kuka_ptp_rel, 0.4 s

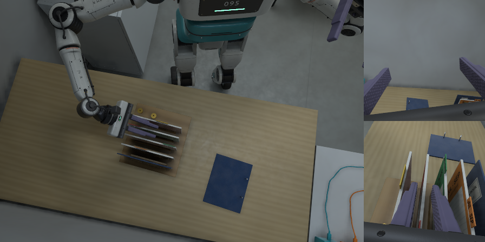R joints 74 77 -86 90 -39 57 -81, 496 -300 158, 27 76 -59, 94 -34 1, 26. L joints 31 53 40 144 -92 83 44, 383 263 518, 87 -48 -7, -43 -83 37, 128. Torso joints 375. Base. Camera 646 -198 1106, -19 1 -98, 8 100 0

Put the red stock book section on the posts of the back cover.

R: PTP_REL {A1 -3.52, A2 -1.45, A3 -0.53, A4 -1.88, A5 1.54, A6 -2.09, A7 -4.14}
